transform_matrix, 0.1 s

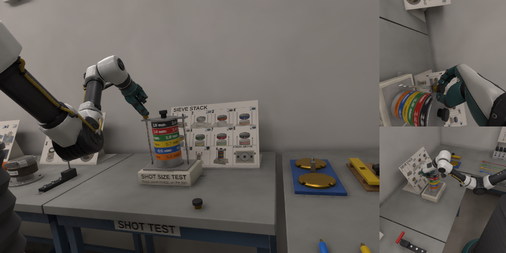R 571 -390 278, 9 -51 -86, 99 16 1, 22, tips 14 28 124, 23 66 125, 6 66 125, -10 43 56, -22 41 51. Base. Camera -421 -513 367, 98 -5 -17, -7 -99 -11
matrix: -0.132 0.987 0.086 0.571 0.846 0.158 -0.509 -0.390 -0.517 0.006 -0.856 0.278; gripper: 0.022; thumb: 0.014 0.028 0.124; index: 0.023 0.066 0.125; middle: 0.006 0.066 0.125; ring: -0.010 0.043 0.056; little: -0.022 0.041 0.051
base: 0.000 0.000 0.000

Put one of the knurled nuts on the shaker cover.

matrix: 0.215 0.968 -0.127 0.573 0.824 -0.249 -0.508 -0.390 -0.524 0.005 -0.852 0.277; gripper: 0.008; thumb: 0.018 0.058 0.113; index: 0.021 0.049 0.119; middle: 0.006 0.053 0.120; little: -0.021 0.041 0.052
